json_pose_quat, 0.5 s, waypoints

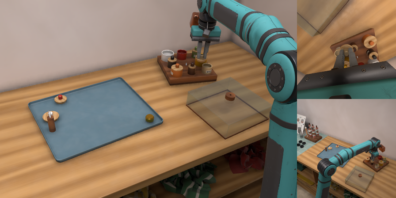R 767 57 134, 0 1 -100, 8 100 1, 14. Base. Camera -353 460 748, 80 -13 -59, -13 -99 4
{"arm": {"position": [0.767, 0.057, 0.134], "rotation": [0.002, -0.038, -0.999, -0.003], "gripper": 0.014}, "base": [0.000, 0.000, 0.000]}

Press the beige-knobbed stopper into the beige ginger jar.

{"arm": {"position": [0.802, 0.012, 0.124], "rotation": [0.001, -0.037, -0.999, -0.001], "gripper": 0.000}, "base": [0.000, 0.001, 0.000]}
